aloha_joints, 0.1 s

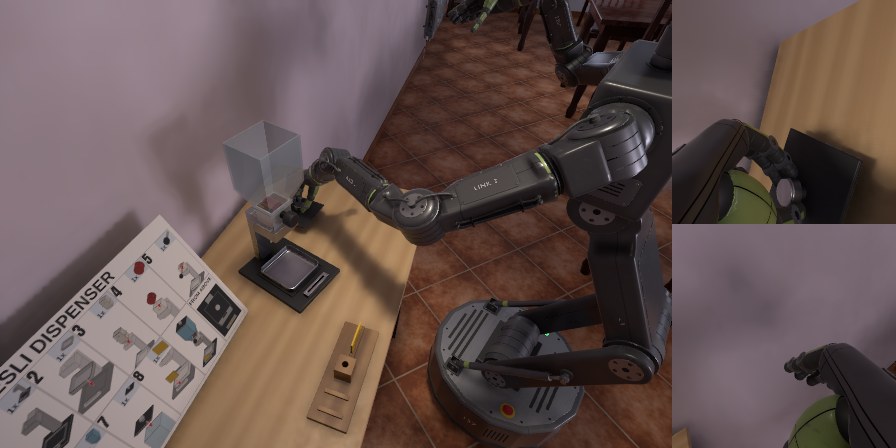R joints 55 47 -14 119 -127 89 -95, 529 -231 434, 43 65 -63, 86 -51 6, 96, tips 15 -12 123, 21 106 124, 4 106 125, -13 107 122, -28 104 102. L joints 53 38 -55 64 36 -49 4, 658 351 51, 11 36 -93, -96 30 0, 20, tips 15 -28 124, 23 -63 125, 7 -62 125, -10 -40 62, -21 -39 55. Torso joints 460. Base. Camera 28 910 762, 48 -55 -69, -76 -65 -1
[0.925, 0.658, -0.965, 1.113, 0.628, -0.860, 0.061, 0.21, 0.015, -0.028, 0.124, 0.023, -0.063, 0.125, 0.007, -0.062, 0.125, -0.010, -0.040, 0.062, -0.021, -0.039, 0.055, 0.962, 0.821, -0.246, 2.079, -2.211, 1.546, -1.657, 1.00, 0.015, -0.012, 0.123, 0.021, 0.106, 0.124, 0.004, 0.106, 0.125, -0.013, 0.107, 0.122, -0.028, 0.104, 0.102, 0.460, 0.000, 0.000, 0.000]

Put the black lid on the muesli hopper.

[0.956, 0.704, -0.948, 1.232, 0.658, -0.959, 0.059, 0.05, 0.017, -0.047, 0.118, 0.022, -0.052, 0.121, 0.006, -0.052, 0.121, -0.010, -0.040, 0.059, -0.021, -0.039, 0.053, 0.961, 0.822, -0.245, 2.080, -2.211, 1.546, -1.656, 1.00, 0.015, -0.012, 0.123, 0.021, 0.106, 0.124, 0.004, 0.106, 0.125, -0.013, 0.107, 0.122, -0.028, 0.104, 0.102, 0.460, 0.000, 0.000, 0.000]
